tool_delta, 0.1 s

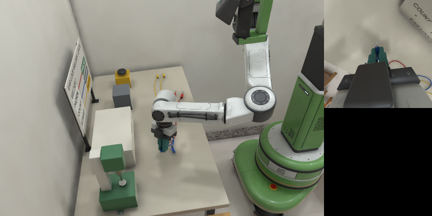R -52 837 725, -9 98 -15, -81 1 59, 11. Base. Camera 910, -4 65 76, 100 7 0

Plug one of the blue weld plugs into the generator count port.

R536513502492501540489 B500500500
